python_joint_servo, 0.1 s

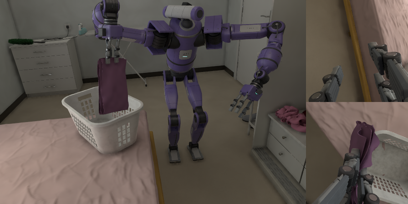R joints 104 106 -41 94 97 -112 65, 536 -474 1079, 9 -13 -99, -72 -69 2, 5. L joints 89 95 -92 115 -25 12 -17, 552 203 711, 36 -66 -66, -1 -71 70, 50. Torso joints 288. Camera 1687 -349 1375, -90 5 -43, 9 99 -7
right.servo_j([1.817, 1.848, -0.722, 1.641, 1.696, -1.948, 1.129])
right.gripper.move(0.005)
left.servo_j([1.557, 1.664, -1.607, 1.999, -0.445, 0.203, -0.303])
left.gripper.move(0.050)
torso.move(0.288)

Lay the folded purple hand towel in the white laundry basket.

right.servo_j([1.721, 1.846, -0.626, 1.647, 1.695, -1.949, 1.136])
right.gripper.move(0.000)
left.servo_j([1.556, 1.664, -1.606, 1.999, -0.444, 0.203, -0.304])
